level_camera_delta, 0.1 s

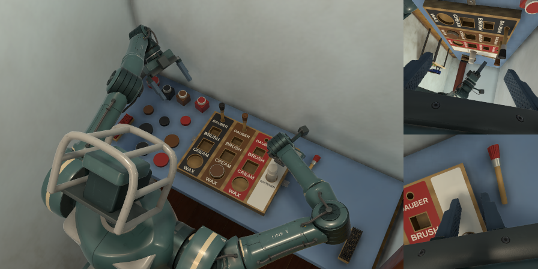R 210 1289 710, 28 91 30, 78 -3 -63, 32. L -171 1169 936, 52 63 -58, 72 5 70, 110. Base. Camera 1369, -6 84 53, 100 7 0

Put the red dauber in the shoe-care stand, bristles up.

R546513486488496511500 L500500500 B500500500
